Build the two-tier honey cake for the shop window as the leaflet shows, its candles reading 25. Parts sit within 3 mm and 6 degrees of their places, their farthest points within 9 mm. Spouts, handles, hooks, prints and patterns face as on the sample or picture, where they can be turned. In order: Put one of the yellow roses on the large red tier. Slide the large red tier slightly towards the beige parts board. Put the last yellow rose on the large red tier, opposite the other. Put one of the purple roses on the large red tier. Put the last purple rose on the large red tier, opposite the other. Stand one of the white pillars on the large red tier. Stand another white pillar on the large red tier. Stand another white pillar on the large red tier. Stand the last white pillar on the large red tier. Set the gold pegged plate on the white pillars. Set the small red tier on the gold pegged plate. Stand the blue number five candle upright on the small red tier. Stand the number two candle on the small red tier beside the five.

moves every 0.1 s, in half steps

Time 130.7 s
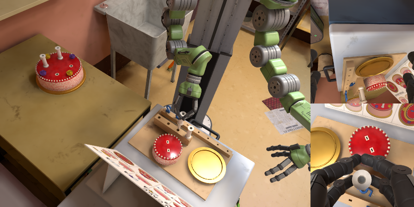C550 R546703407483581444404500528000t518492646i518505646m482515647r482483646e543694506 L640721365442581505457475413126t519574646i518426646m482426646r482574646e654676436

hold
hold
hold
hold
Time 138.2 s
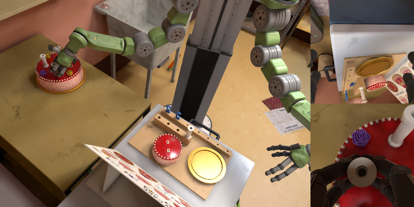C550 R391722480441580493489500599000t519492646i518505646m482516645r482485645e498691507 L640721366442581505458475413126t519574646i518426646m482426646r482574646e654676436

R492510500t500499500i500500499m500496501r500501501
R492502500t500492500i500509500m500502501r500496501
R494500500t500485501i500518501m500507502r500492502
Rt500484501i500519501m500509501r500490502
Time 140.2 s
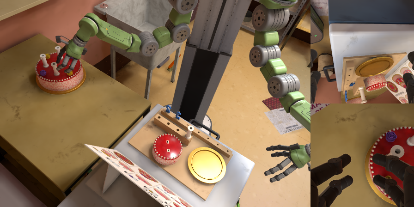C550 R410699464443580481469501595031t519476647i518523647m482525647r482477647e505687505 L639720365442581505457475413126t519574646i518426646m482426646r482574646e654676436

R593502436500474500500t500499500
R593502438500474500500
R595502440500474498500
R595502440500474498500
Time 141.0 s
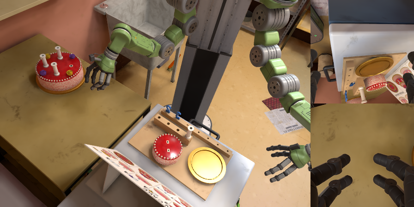C550 R450700439454580463437500578032t519476647i518524647m482525647r482476647e525691507 L639720365442581505457475413126t519574646i518426646m482426646r482574646e654676436

R598502448500474500500
R598500450500472498500
R600500452500472498500
R600500452498474498500
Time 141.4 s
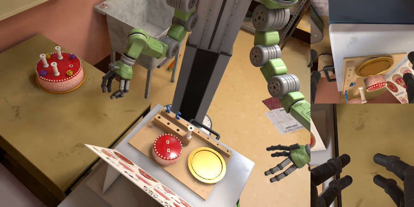C550 R471700428461581455424499565032t519476647i518524647m482525647r482476647e532692509 L639721365442581505457475413126t519574646i518426646m482426646r482574646e654676436

R600500454498474498500
R602500455500474498500
R602500457500474498500
R602500459500474498500
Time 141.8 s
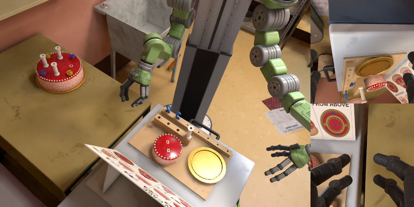C550 R493700419470581449413500550032t519476647i518524647m482525647r482476647e535693510 L640721365442581505457475413126t519574646i518426646m482426646r482574646e654676436

R602500461500474500500
R602500463500474500500
R604500463500472498500
R605500465500472498500
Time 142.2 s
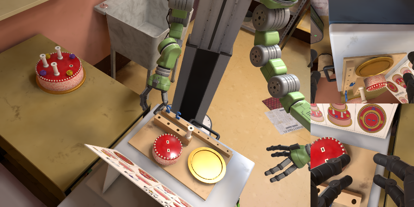C550 R515700410480581445405499533032t519476647i518524647m482525647r482476647e538693508 L640721365442581505457475413126t519574646i518426646m482426646r482574646e654676436

R605500467498474498500
R605500467498474498500
R605498469500474498500
R605498471500474498500
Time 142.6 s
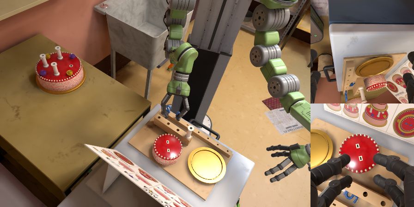C550 R538700404491581442401499515032t519476647i518524647m482525647r482476647e540692505 L640721365442581505457475413126t519574646i518426646m482426646r482574646e654676436

R605500473500474498500
R595512478500478500500
R575528483498482500500
R548538490498488498500
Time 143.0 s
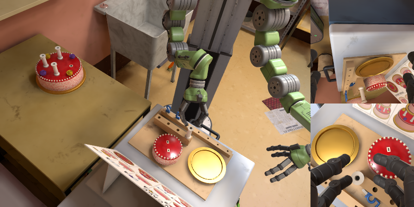C550 R557704399499581441400499501032t519476647i518524647m482525647r482476647e544692501 L640721365442581505457475413126t519574646i518426646m482426646r482574646e654676436

R522538497
R504524502500498498500
hold
R498500502
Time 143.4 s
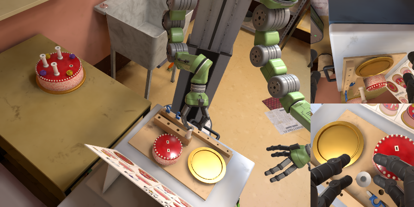C550 R558708399500581441400500499032t519476647i518524647m482525647r482476647e544695502 L639721365442581505457475413126t519574646i518426646m482426646r482574646e654676436

hold
hold
R498506502
R496514502
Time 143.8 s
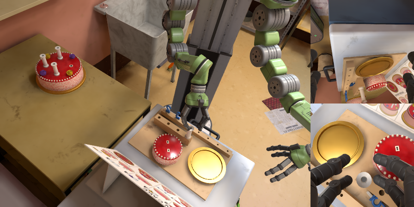C550 R559709398500581441400500499032t519476647i518524647m482525647r482476647e544695502 L640721365442581505457475413126t519574646i518426646m482426646r482574646e654676436

R494524502
R496532502t500501500i500499500m500498500r500501500
R498534502t500505500i500495500m500494500r500505500
R498528504
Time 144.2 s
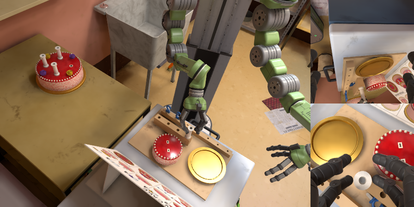C550 R558716398500581441400500499027t519478647i518522647m482522647r482478647e544697504 L640721365442581505457475413126t519574646i518426646m482426646r482574646e654676436

R498516504t500505500i500495500m500494500r500505500
Rt500505500i500495500m500494500r500505500
R498500502t500505500i500495500m500494500r500505500
Rt500505500i500495500m500494500r500505500
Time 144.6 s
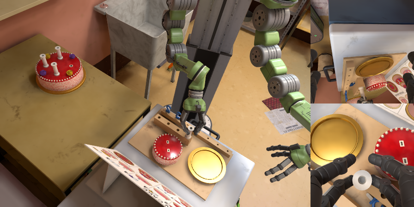C550 R558717398500581441400500499015t519485647i518516647m482516647r482483647e543698505 L640721365442581505457475413126t519574646i518426646m482426646r482574646e654676436

Rt500505500i500494500m500499499r500501500
Rt500505500i500494500
Rt500505500i500494500
Rt500505500i500494500
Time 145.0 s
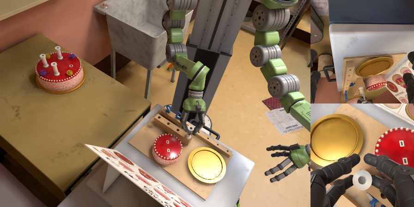C550 R558717398500581441400500499003t519491647i518510647m482517647r482483647e543698504 L640721365442581505457475413126t519574646i518426646m482426646r482574646e654676436

R500490502t500505500i500494500
R500478502t500501499i500498499m500498499r500503499
R498458502t500504498i500492496m500491497r500510497
R498442504t500510494i500484491m500482493r500519492
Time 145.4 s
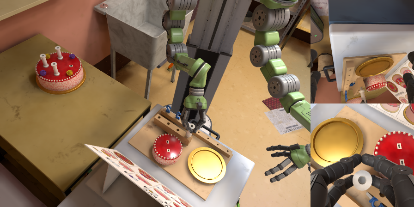C550 R558713398500581441400500499000t519493646i518506646m482516647r482484647e544696503 L640721365442581505457475413126t519574646i518426646m482426646r482574646e654676436

R498440502t500516491i500476486m500473487r500527487
R500454502t500509495i500487493m500483493r500517493
R498472502t500501499i500498498m500494498r500506498
Rt500499500i500499500m500496499r500505499
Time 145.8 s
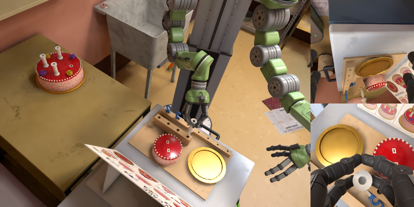C550 R558703398500581441400500499000t519493645i518506645m482516646r482485647e544693500 L640721365442581505457475413126t519574646i518426646m482426646r482574646e654676436

R498496502i500499499r500505498
hold
hold
R498498504m500494498
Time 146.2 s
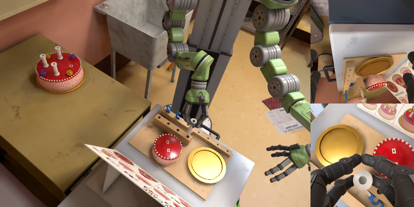C550 R558703398500581441400500499000t519492646i518506645m482516647r482484647e544693500 L640721365442581505457475413126t519574646i518426646m482426646r482574646e654676436

hold
Rt500502499
R488492505500502500500
R474484507500508500500i500497499
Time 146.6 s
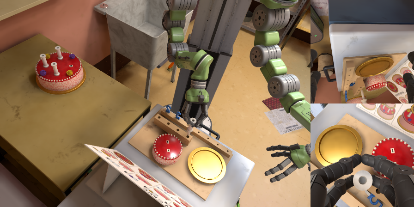C550 R557702399500581441400500500000t519493645i518506645m482516647r482484647e544693500 L640721365442581505457475413126t519574646i518426646m482426646r482574646e654676436

R452476510500516500500t500502500
R433470515500522500500
R413468518498528500500
R401472522500534500500
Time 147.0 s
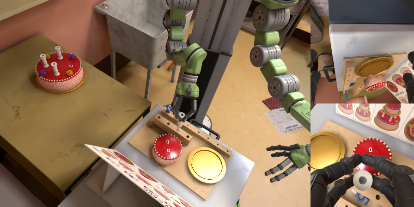C550 R542697401490581442401500517000t519493646i518506646m482516647r482484647e542691500 L640721365442581505457475413126t519574646i518426646m482426646r482574646e654676436

R393480527500536500500
R391486531500538502500
R393492533500538502500
R393492535500540500500
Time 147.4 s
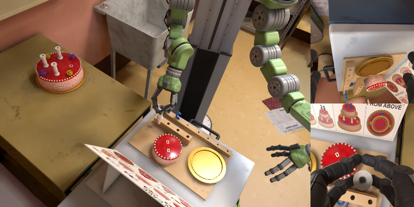C550 R519694407475581446409500542000t519493646i518506646m482516647r482484646e539690502 L640721365442581505457475413126t519574646i518426646m482426646r482574646e654676436

R394492537500540500500
R396494541502540502500
R398494545502538502500
R400494546500538502500
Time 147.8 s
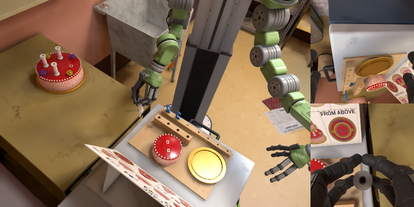C550 R497693415462581456425500566000t519493646i518506646m482516647r482484646e536689502 L640721365442581505457475413126t519574646i518426646m482426646r482574646e654676436

R402494548500538502500
R404492550500540502500
R404492552500540500500
R406494554500540500500
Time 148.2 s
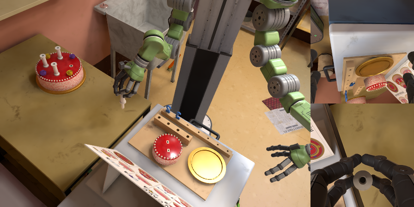C550 R477692425451581468446500584000t519493646i518506646m482516647r482484646e533688502 L640721365442581505457475413126t519574646i518426646m482426646r482574646e654676436

R408494558502538502500
R411492562502538502500
R413492564500538500500
R415492566500540500500
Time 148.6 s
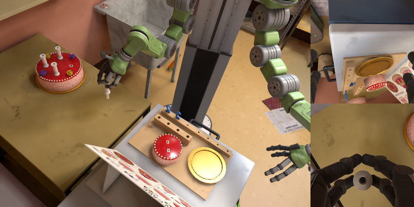C550 R458690438444581483471500596000t519493646i518506646m482516647r482484646e528686501 L639721365442581505457475413126t519574646i518426646m482426646r482574646e654676436

R415492568500540502500
R417494570500538502500
R419494574500538502500
R421494576502538502500
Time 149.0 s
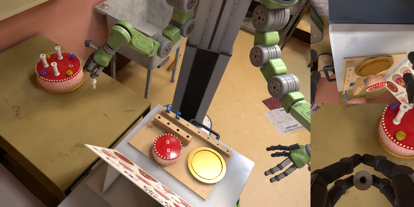C550 R440689453441581499498500600000t519493646i518506646m482516647r482484646e521684499 L639721365442581505457475413126t519574646i518426646m482426646r482574646e654676436

R423492579502538500500
R424492581500538500500
R426492585500538502500
R428494585500538502500
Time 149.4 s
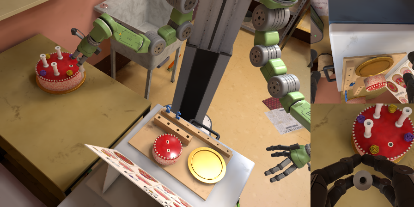C550 R424688470443581515525500597000t519493646i518506646m482516647r482484646e512681499 L639720365442581505457475413126t519574646i518426646m482426646r482574646e654676436

R432496589500538502500
R434496589500538500500
R436498591502538500500
R438500593502536502500
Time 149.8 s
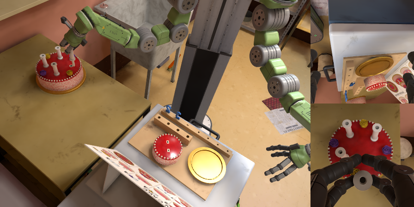C550 R410688489450581531551499586000t519493646i518506646m482516647r482484646e502677500 L639720365442581505457475413126t519574646i518426646m482426646r482574646e654676436

R447516580500530502500
R461530564500524502500
R478538537500514500500
R493534516
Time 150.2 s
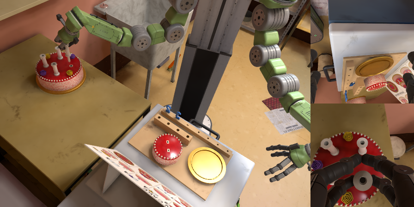C550 R403694500455581537563499578000t519493646i518506646m482516647r482484646e495677502 L639720365442581505457475413126t519574646i518426646m482426646r482574646e654676436

R500520504
R504506502500500502500
hold
R502498502
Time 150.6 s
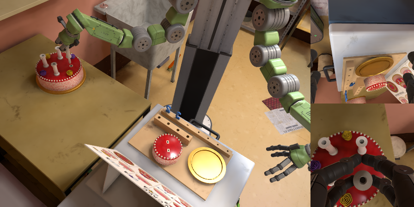C550 R403696500454581538563499578000t519493646i518506646m482516647r482484646e496679503 L639720365442581505457475413126t519574646i518426646m482426646r482574646e654676436

hold
hold
hold
R504498500
hold
